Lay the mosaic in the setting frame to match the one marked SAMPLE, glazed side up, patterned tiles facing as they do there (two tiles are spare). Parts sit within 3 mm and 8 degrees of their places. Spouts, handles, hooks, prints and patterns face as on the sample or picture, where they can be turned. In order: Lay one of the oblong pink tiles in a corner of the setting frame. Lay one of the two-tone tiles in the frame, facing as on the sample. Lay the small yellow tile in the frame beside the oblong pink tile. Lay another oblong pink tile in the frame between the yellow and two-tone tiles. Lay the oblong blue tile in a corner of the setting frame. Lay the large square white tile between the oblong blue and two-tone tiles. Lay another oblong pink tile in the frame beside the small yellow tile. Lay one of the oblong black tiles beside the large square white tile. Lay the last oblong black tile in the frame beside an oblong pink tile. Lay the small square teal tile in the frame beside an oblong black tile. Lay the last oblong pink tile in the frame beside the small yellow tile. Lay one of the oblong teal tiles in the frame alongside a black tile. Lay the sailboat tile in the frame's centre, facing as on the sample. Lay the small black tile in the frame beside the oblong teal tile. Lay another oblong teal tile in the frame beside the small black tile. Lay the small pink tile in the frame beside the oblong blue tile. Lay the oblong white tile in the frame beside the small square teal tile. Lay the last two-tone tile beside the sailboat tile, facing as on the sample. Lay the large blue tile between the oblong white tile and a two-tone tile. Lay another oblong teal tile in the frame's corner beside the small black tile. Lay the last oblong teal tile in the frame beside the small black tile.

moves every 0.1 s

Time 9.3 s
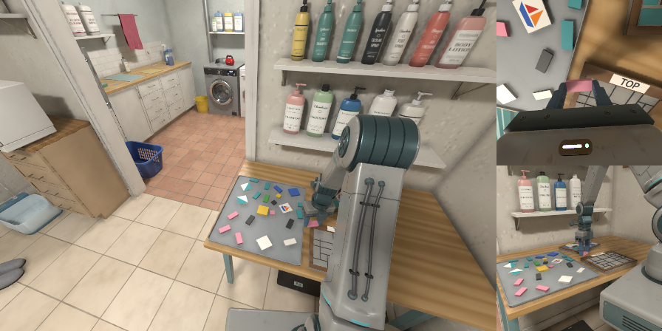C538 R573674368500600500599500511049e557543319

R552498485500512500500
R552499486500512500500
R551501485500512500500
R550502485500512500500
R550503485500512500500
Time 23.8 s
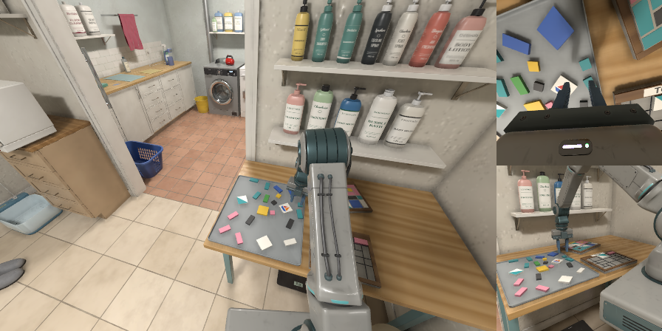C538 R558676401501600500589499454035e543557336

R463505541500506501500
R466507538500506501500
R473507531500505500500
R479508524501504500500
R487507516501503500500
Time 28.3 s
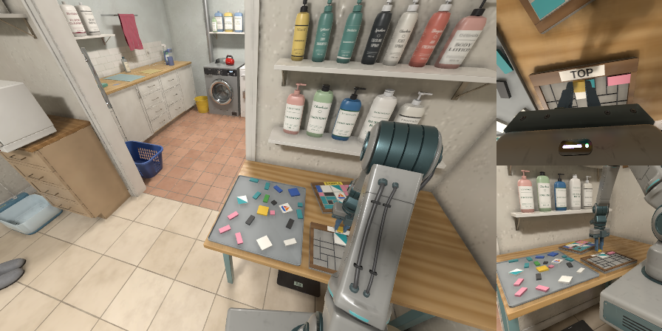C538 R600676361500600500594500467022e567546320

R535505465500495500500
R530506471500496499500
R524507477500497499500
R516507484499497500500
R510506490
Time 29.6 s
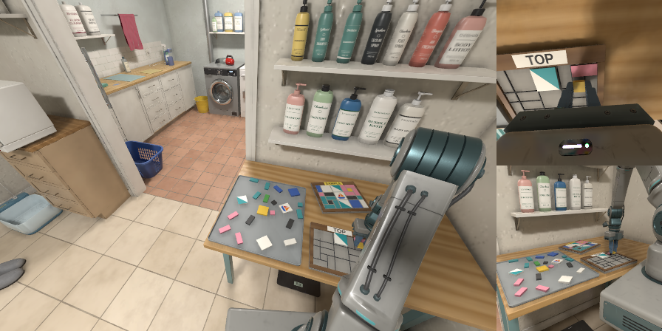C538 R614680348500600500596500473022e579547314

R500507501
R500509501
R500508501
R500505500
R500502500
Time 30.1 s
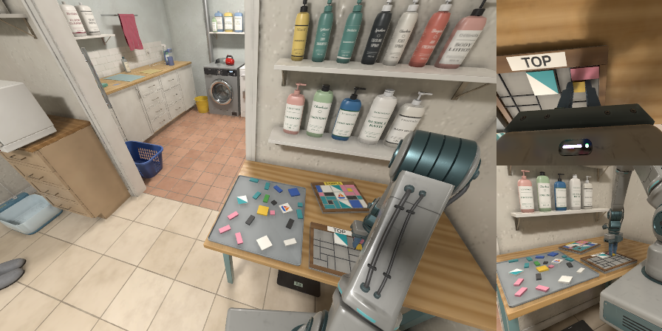C538 R614683348500600500596500473022e581550316

hold
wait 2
R500501500501500500506
hold
R500501499500500500500
R500500500
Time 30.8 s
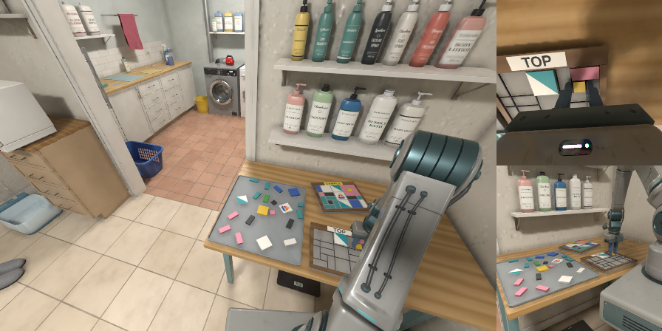C538 R614684348500600500596500473029e581550316

hold
hold
hold
R500492500
R498485500500500500534
R486484504500498500500
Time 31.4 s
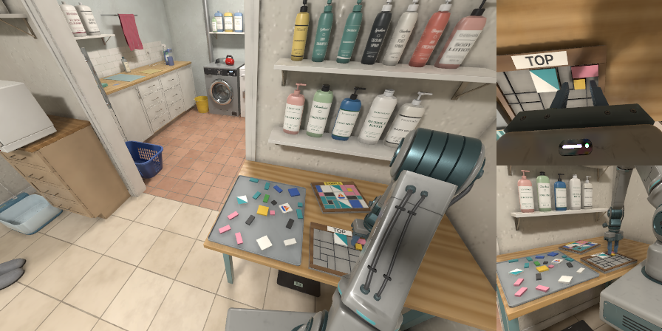C538 R613680349500600500596500473055e579548315

R471488509500496500500
R456491514500493500500
R447493516500491500500
R443495517500489500500
R443496517500488500500
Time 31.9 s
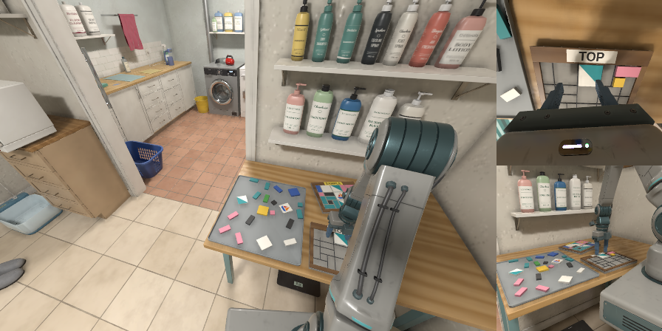C538 R589676356500600500599500488062e566543315

R443497517500488500500
R443498517500488500500
R443499518500488500500
R443498518500488500500
R443499518500488501500
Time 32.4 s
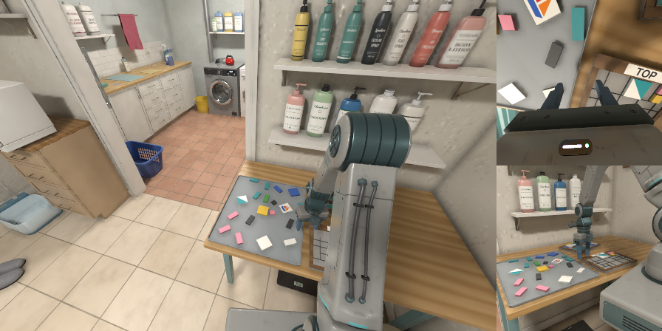C538 R560675365501600500600499509062e551541318

R442500517500488501500
R443500517500488500500e469505508
R443500517500488500500e468506507
R443501517500488500500
R443501517500488501500
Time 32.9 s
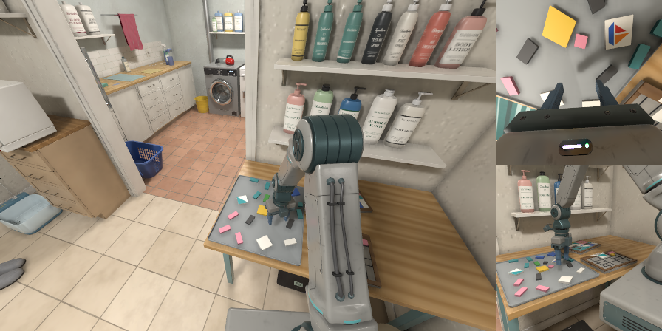C538 R532675373501600500595499530062e536544322

R443501517500488501500
R443502517500488500500
R443503517500488500500
R444504517500488500500
R447505516500488500500
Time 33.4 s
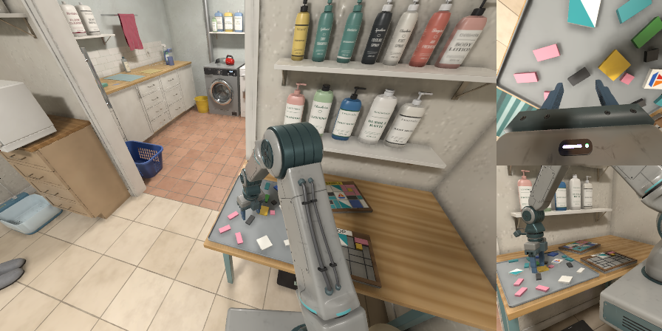C538 R503676382500600500587500549062e522550326

R451506515501488500500
R459506512501490501500
R468506510500492501500
R479506506500495500500
R488505504500497500500
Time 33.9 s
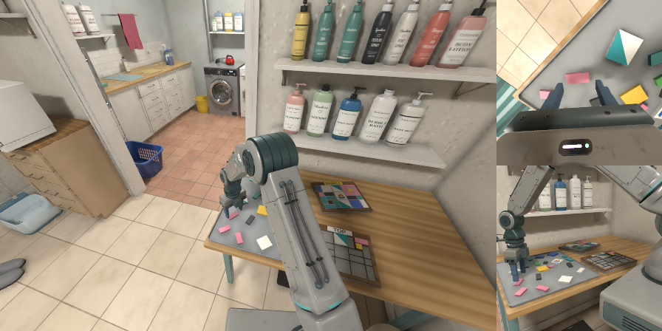C538 R486680387501600500579500561062e513558331

R495503502
hold
hold
hold
hold
R500505500
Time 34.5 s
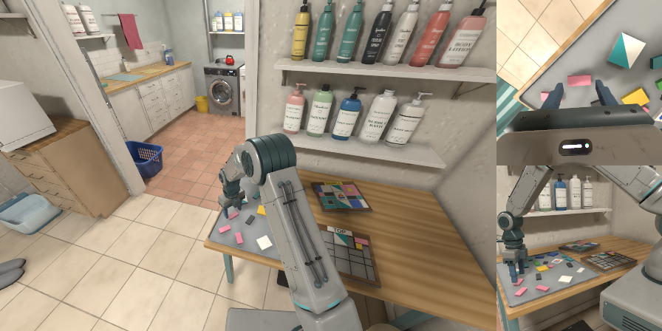C538 R485680387500600500579500562062e513559331

R500510501500501500500
R499513501
R499511501
R500508500
R501504500
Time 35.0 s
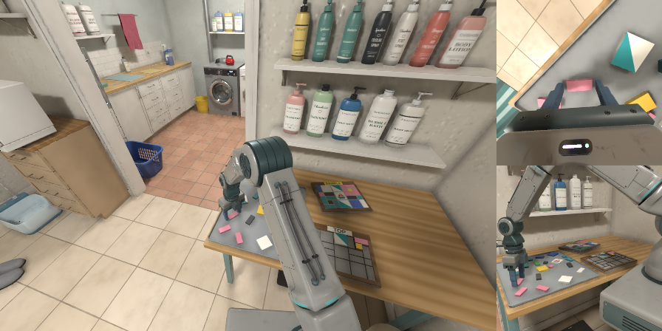C538 R485685387500600500579500561062e512562333

hold
R500500500
R500500500500500500484
hold
hold
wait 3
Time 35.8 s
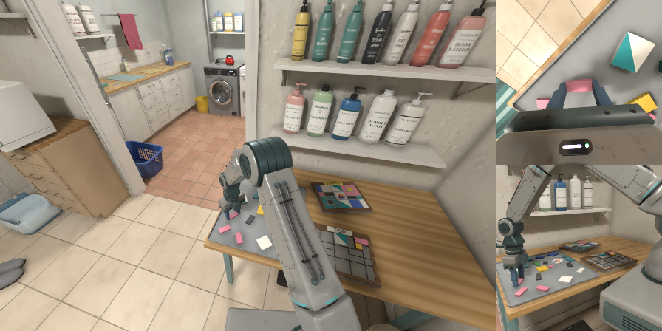C538 R485686388500600500579500561049e512563334

R500492500
R502485499500501500500
R512481496500505500500
R526484492500511500500
R540487490500518500500
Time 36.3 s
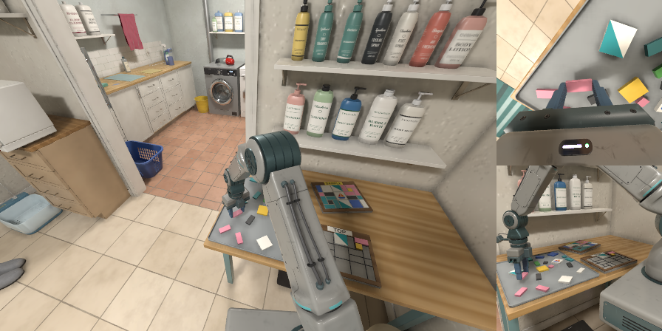C538 R491679385500600500585500553049e515557330

R549490487500524500500
R553492485500529500500
R554494485500531500500
R554495485500532500500
R554497485500532500500
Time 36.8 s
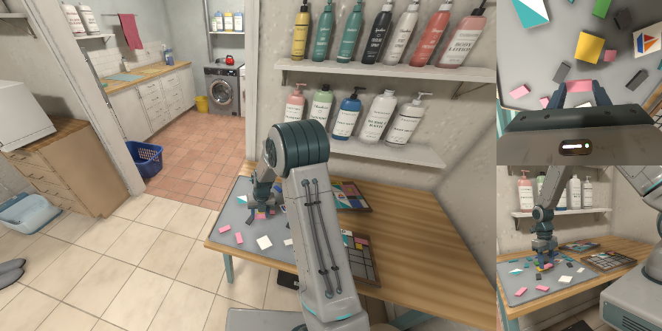C538 R518675378500600500600500503049e524548324

R554497485500532500500
R554498485499532500500
R554498485499532500500
R554498485500532500500
R554499485500532500500
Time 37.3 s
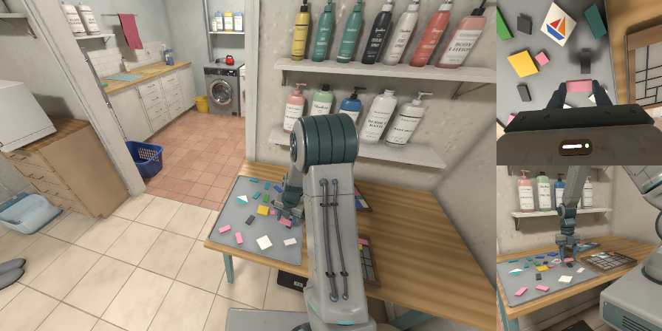C538 R546674371500600500586500449049e534543321

R554500485500532500500
R554500485500531500500
R553500485500531500500
R554501485500532500500
R554502486499532500500
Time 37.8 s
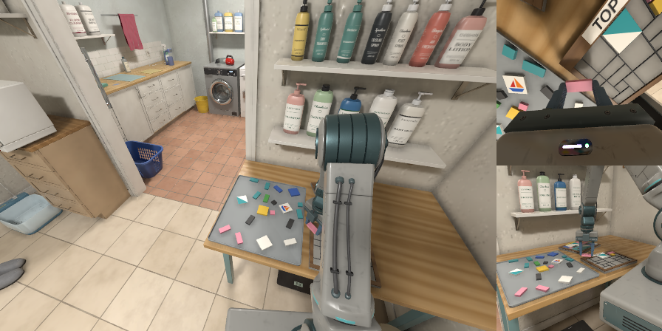C538 R573675363500600500545500411049e545543321

R554502485499532500500
R553503485500532500500
R552504485500532499500
R549505486500531500500e518510510
R542506489500526500500
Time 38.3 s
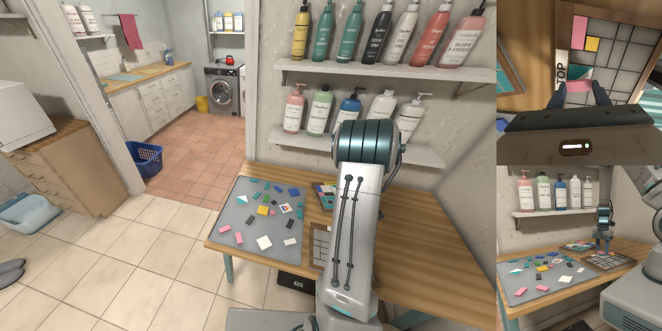C538 R599677356500600500491500400049e555547324

R534506491500521500500
R524506493500514499500
R514505495500508499500
R507504498
R503502500
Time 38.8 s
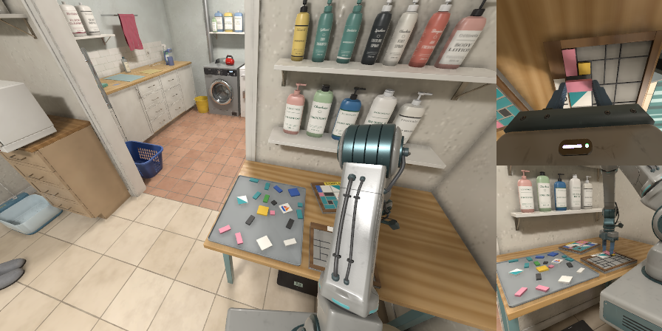C538 R608680353500600500473500404049e561551327

hold
R500500500
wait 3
R501503499
R501506499
R501508499
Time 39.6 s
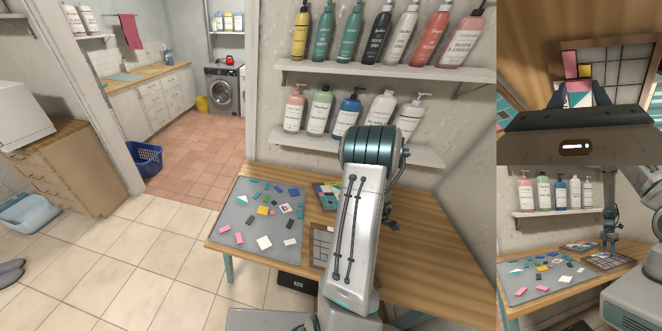C538 R608681353500600500473500404049e561551328

R500507500
R500505500
hold
hold
R500500500
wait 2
R500500500500501500506
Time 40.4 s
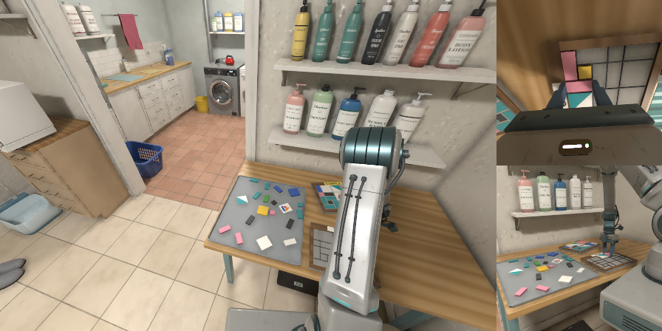C538 R608683353500600500473500404049e563553329

hold
hold
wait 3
R500493500
R498487502500499500507
R491485510500497500500
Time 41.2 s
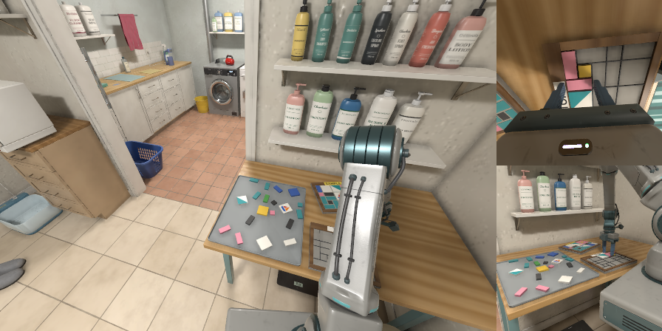C538 R608681353500600500473500404061e561551328

R482488521500495501500
R474491532500492500500
R468492539500490500500
R465494542500487500500
R465496543500486500500
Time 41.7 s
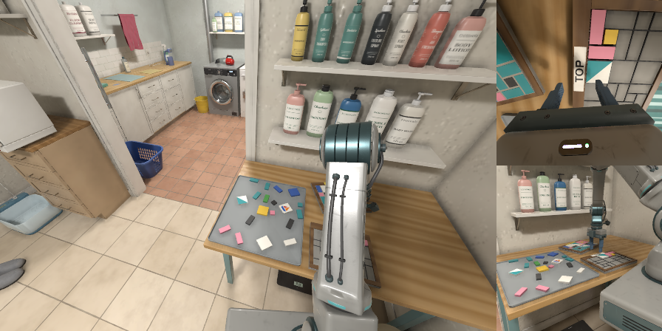C538 R595676369500600500488500401062e551551330

R465498542500486500500
R464499542500486500500
R464499543501486500500
R465499543501486500500
R465500542500486500500
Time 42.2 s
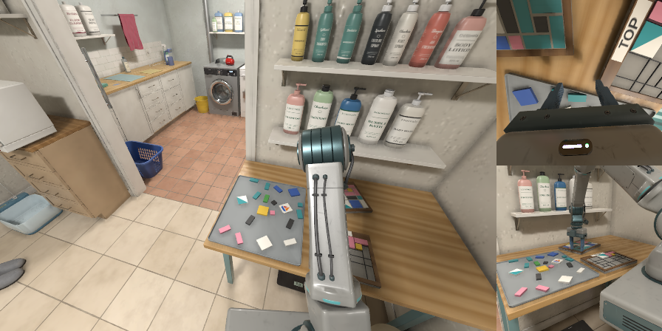C538 R577675391500600500512500401062e541557336

R465501542500485500500
R465502542500485500500
R465502542500486500500
R464503543500486501500
R465504542501486501500
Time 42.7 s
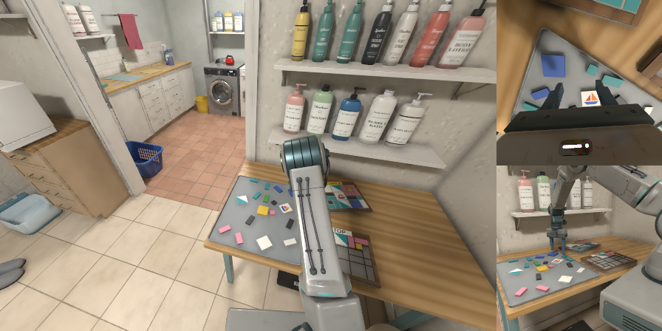C538 R559676412500600499537499407062e535568343

R468505540501486500500
R470506536501486500500
R475507530500488500500
R481507523500490500500
R488506515501494500500
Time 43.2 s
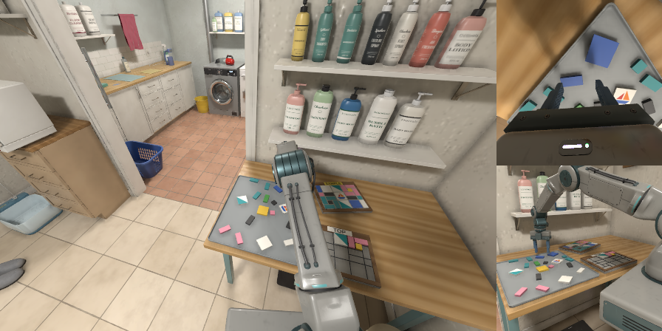C538 R545679429500600499557499418062e532583350

R493506509501497500500
R497504504
R499502502500499500500
hold
hold
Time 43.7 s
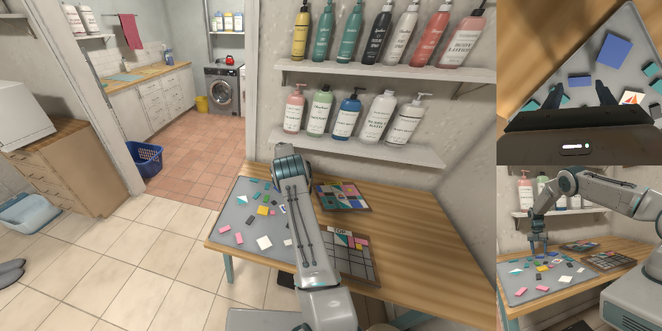C538 R543681432500600500559500420062e532586352

hold
R500505499
R500509499
R500512500
R500511500
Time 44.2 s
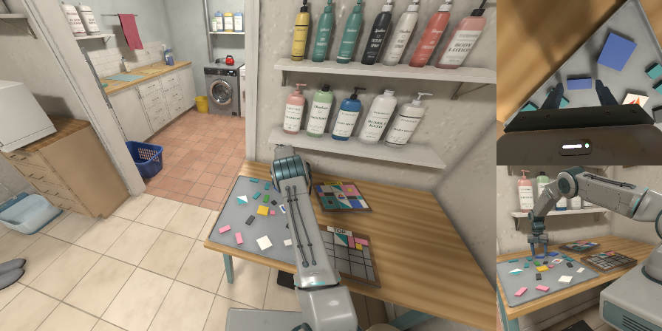C538 R543684432500600500559500420062e532588352

R500508500
hold
hold
R500500500500500500484
hold
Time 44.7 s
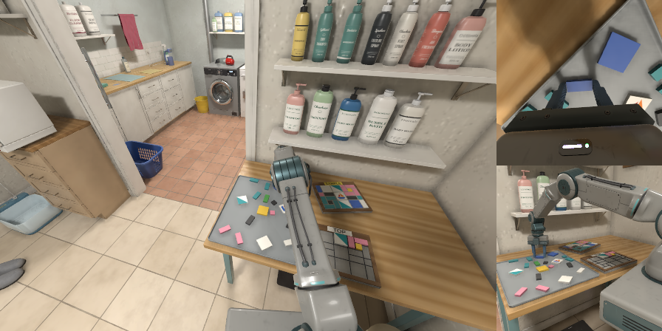C538 R543686432500600500559500420049e532589353

hold
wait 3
R500492500
R501485498
R505480490500503500500
R510482479500506500500
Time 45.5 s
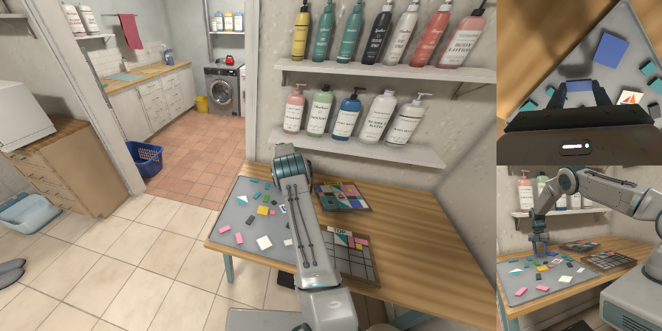C538 R545680429500600500557500418049e532585351

R516484467500511500500
R520487458500514500500
R522491453500517500500e498462478
R522494453499518500500e499467479
R522496453499518500500e500471480
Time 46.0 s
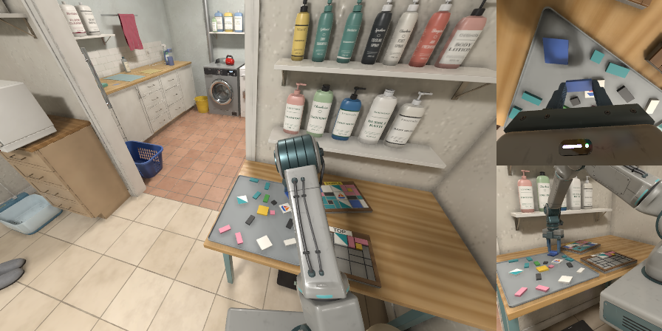C538 R555675407500600500534500406049e531565341

R522497453499518500500
R523499453500518500500
R522500453500518500500
R523501453500519500500
R522502453499519500500
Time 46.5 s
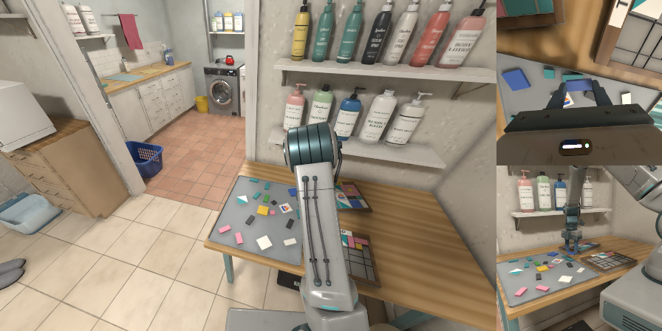C538 R566675383500600501502501400049e534553332

R521504454499518500500
R520505457499517500500
R517506463500515500500
R514507471500513500500
R509507480500508500500
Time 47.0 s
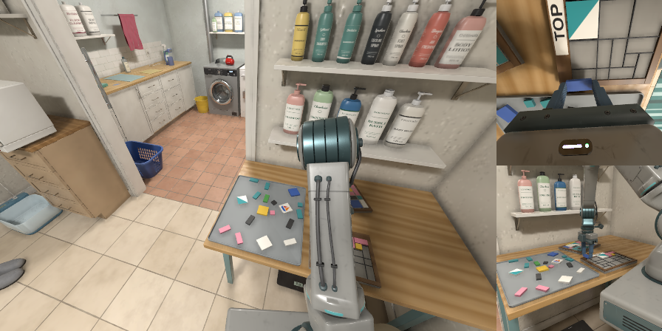C538 R575678365500600500475500403049e539547326

R506507488499504500500
R503505494
R501503498500501500500
R500501499
hold
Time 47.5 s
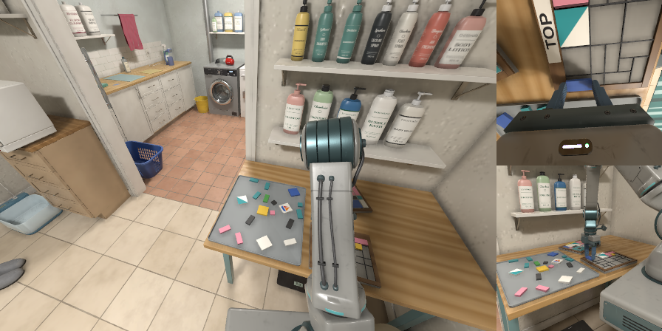C538 R576680362500600500473500404049e541548327

hold
R500500501
hold
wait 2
R501503500
R502507500
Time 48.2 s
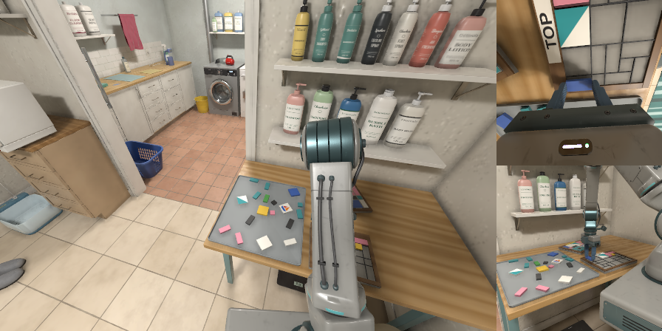C538 R576680362500600500473500404049e541548327

R501508500
R500507500
R500504500
hold
R501502500
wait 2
R500498500
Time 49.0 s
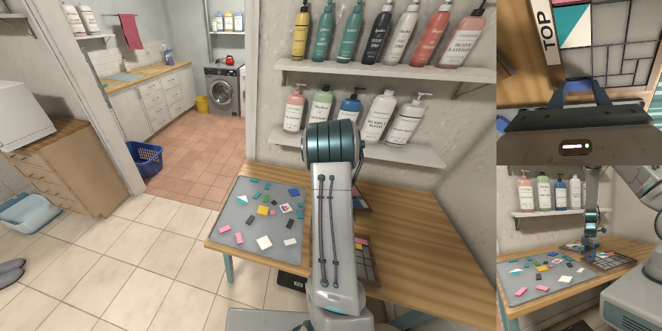C538 R576682362500600500473500404049e542550329

R500495500
R500493500
R500494500
R500496500
hold
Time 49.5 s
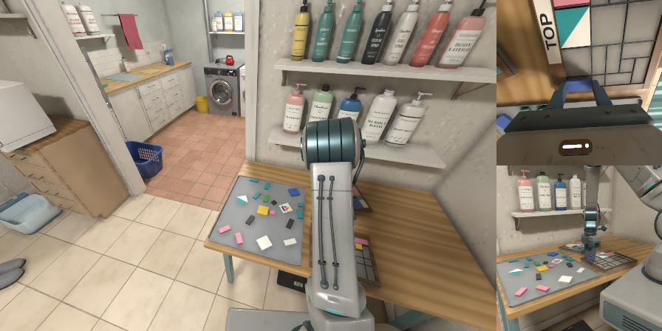C538 R576680362500600500473500404049e541548327

hold
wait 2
R500502500
R500504499
R501506499
R501505500
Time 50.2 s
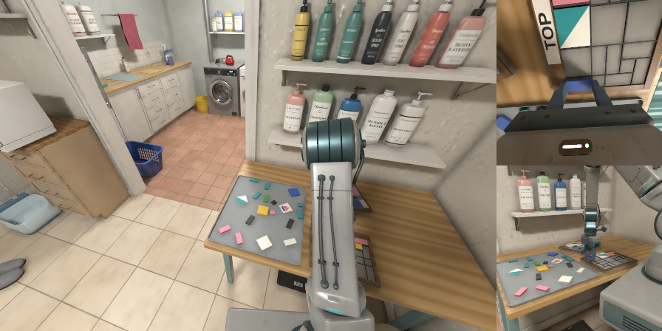C538 R576681362500600500473500404049e542549328

R500503500
R500502500
hold
hold
hold
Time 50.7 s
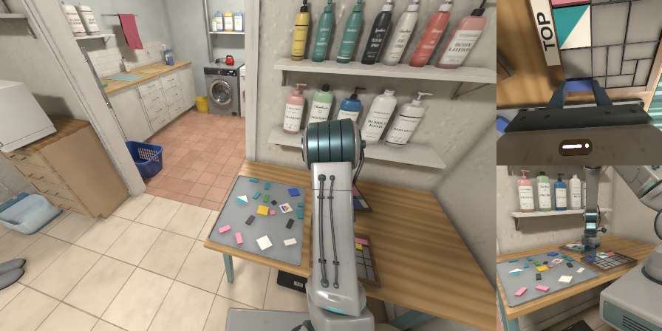C538 R576682362500600500473500404049e542549329

R500500500500500500510
R500500500500500500506
hold
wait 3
R500494500
R498488499500499500507
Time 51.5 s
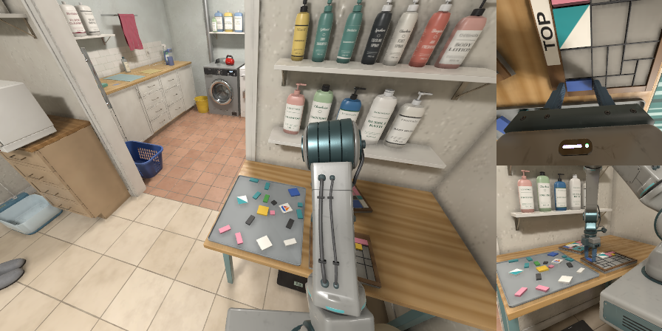C538 R576682362500600500473500404055e542549328

R487484498500496500500
R473485496500493500500
R458489494500489500500
R450492491500485500500
R445495491500481500500
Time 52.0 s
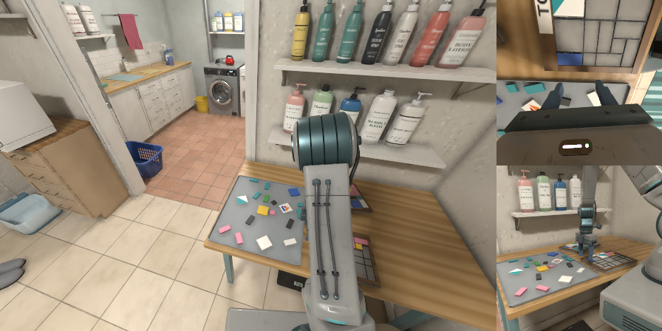C538 R561675360500600500487500401062e533543320

R444498491500480500500
R444501491499480500500
R445502491499480500500
R447504492500479500500
R451507492500480501500
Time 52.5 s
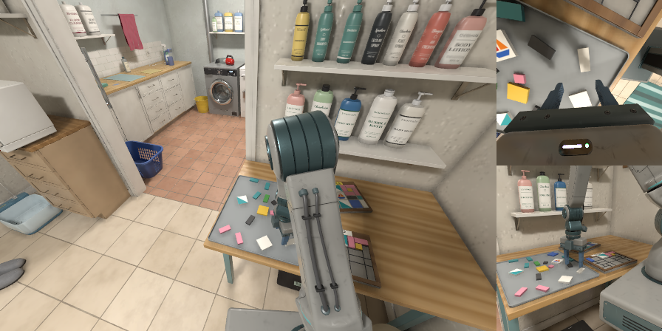C538 R533676355501600500523500403062e522540313

R461509494500483501500
R471509495500486500500
R481508497500491500500
R489507498500495500500
R496505500
